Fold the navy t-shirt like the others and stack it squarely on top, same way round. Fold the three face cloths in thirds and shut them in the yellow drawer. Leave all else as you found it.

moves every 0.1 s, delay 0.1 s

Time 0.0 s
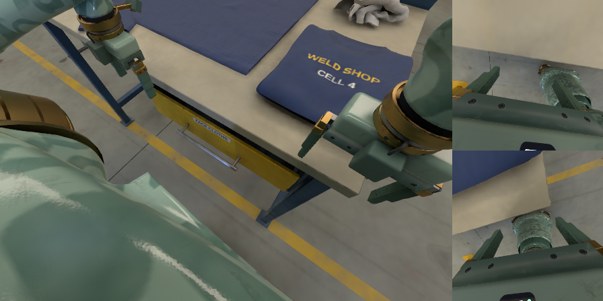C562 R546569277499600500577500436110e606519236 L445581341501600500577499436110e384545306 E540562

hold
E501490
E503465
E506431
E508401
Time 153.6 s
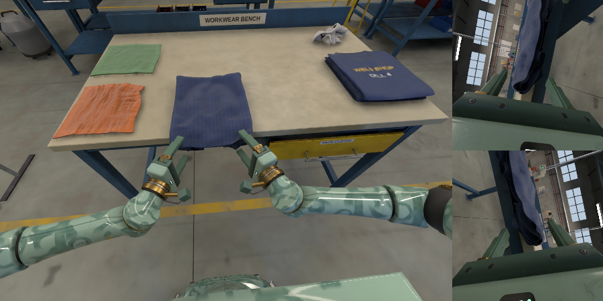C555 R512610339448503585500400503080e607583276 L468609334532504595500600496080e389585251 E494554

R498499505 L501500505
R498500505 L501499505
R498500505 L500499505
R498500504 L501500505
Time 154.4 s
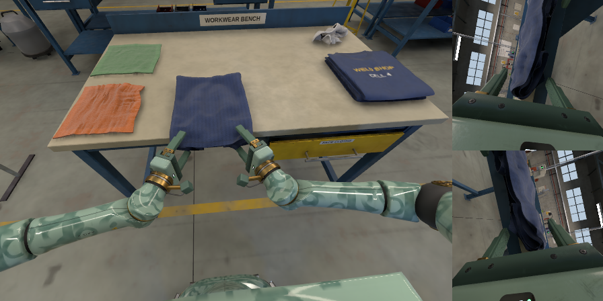C555 R511610343448503585500400504080e605583278 L469609338532504595500600496080e390585254 E494554

hold
hold
hold
L500500499
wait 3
R500499500500500500496 L500499500501500500496
R500498500 L500498500
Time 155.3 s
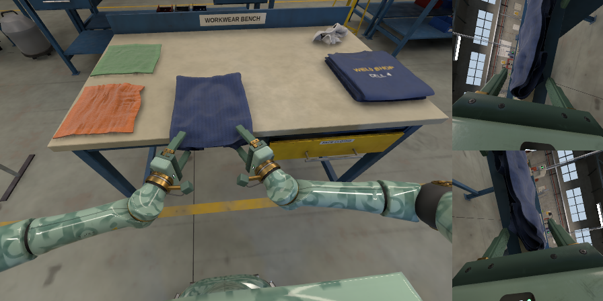C555 R511610343448503585500400503080e605583278 L469609338532504595500600496080e390585254 E494554

R500497499500500500496 L500498500500500500496
L500498500
R500498500500500500496 L500498500500500500496
R500498500 L500497500
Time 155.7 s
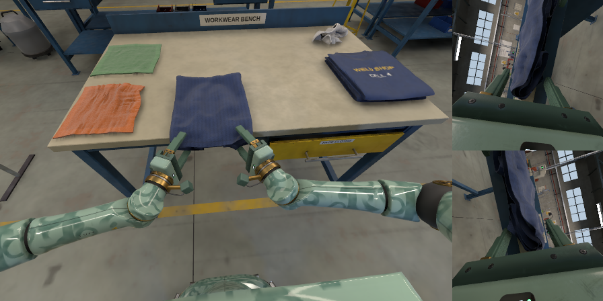C555 R511609343448503585499400504068e605583278 L469608338532503595500600496067e390584254 E494554

R500498500500500500496 L500497500500500500496
R500497499
R500497499500500500496 L500498500501500500496
R499498500 L499497500
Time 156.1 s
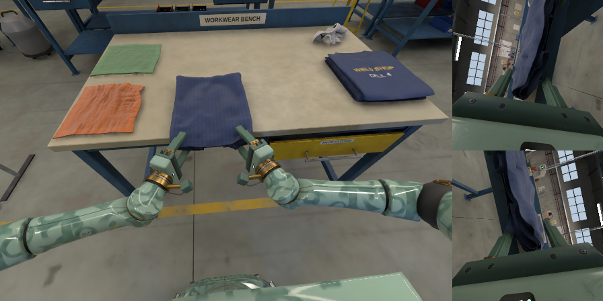C555 R511609343448503586500400504060e606583278 L469608339532503595500600497059e390584254 E494554

R499498500500500500496 L500498499500500500496
L500498499
R500498499500500500496 L500498500500500500496
hold
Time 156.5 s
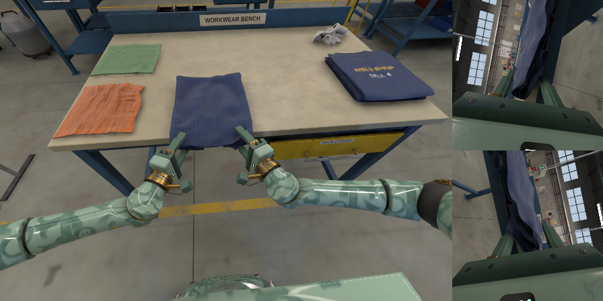C555 R510608343448504586499400504056e605583278 L469607339532503595500600497056e390584254 E494554

R500499500500500500496 L500500500500500500496
hold
R501500500500500500496 L500500499500500500496
hold
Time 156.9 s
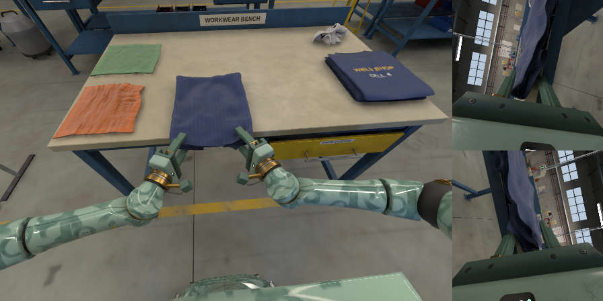C555 R510608343448504585499400504044e606582278 L469607339532503595500600497043e390584254 E494554

R500500499500500501496 L500499499500500500496
hold
R500499500500500500496 L500499500500500500496
R500499500
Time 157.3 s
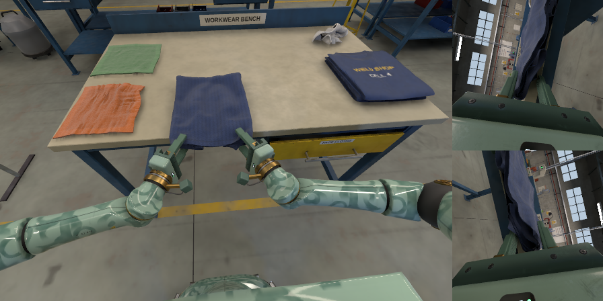C555 R511608343448503586500400504036e606583278 L469607339532503595500600497036e390584254 E494554

R500499499500500500496 L500500500500500500496
hold
R500500500500500500496 L500500499500500500496
hold
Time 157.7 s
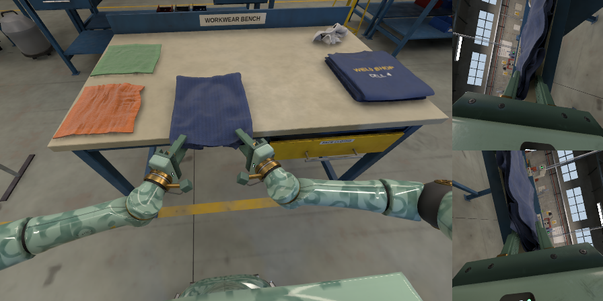C555 R511608343448503585500400504032e606583278 L469607339532503595500600497032e390584254 E494554

R500499500501500500496 L500499500500500500496
hold
R500499499500500500496 L500499500500500500496
hold
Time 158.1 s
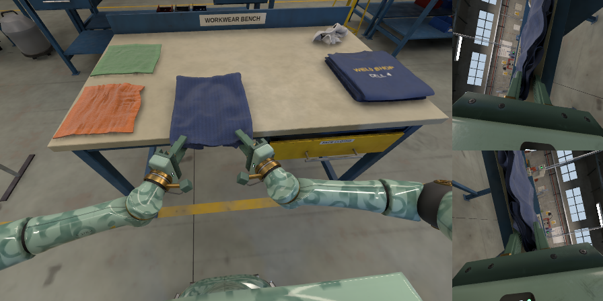C555 R511608343448503586500400503020e605583278 L469607339532503595500600497020e390584254 E494554

R500500500500500500496 L500499499500500500496
R500500500
R500499499500500500496 L500500500501500500496
R500499499
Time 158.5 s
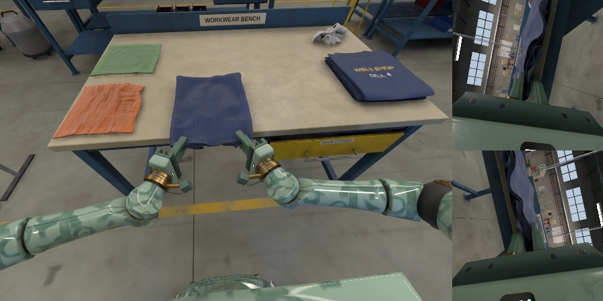C555 R510608343448503585500400504013e606583278 L469607339532503595500600497013e390584254 E494554

R500500500500500500497 L500500499500500500497
hold
R500499500500500500497 L500499500500500500497
hold
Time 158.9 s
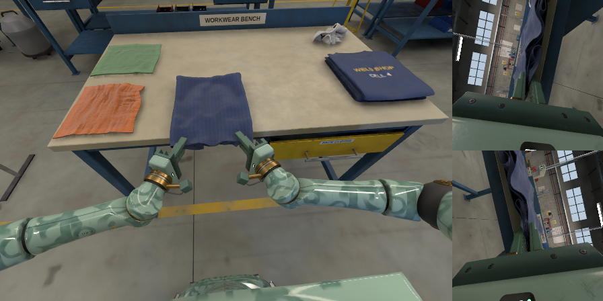C555 R510608343448503586500400504010e605583278 L469607339532503595500600497010e390584254 E494554

hold
hold
L500500499500500500497
R500500499
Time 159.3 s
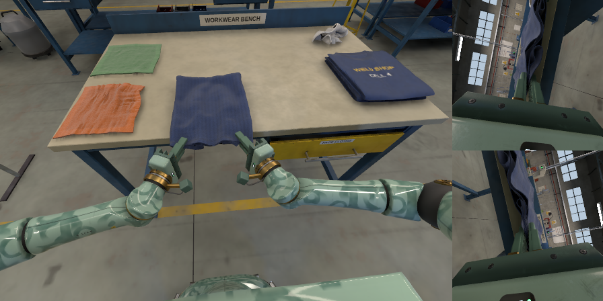C555 R510608343448503586500400504007e605583278 L469607339532503595500600497006e390584254 E494554

hold
L500499500500500500506
hold
hold
hold
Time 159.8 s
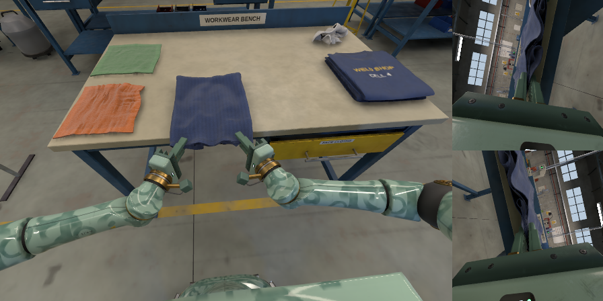C555 R510608343448503586500400504007e605583278 L469607339532503595500600497006e390584254 E494554

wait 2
R500490502496500499500 L500491501495499499500
R501481504491500498500 L499482503490499499500
R501477504489500498500e508478513 L499478503488500499500
R500478504489500499500 L499479504488500499500
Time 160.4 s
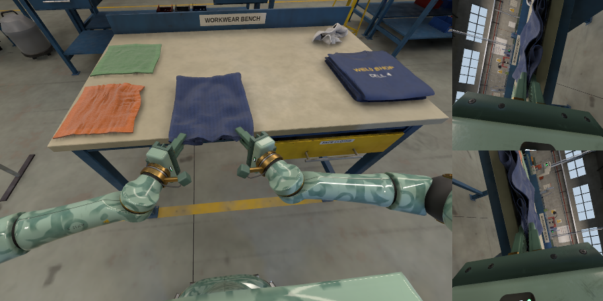C555 R511602344449513585498401515007e608577281 L468601340532513594502599485006e387580257 E494554

R499477506487499498500 L499477506487500499500
R500476508486499498500 L498476508485500499500e493472519
R499476508485500498500 L498477509485500499500e495469521
R499477508485500498500 L499477509485500498500
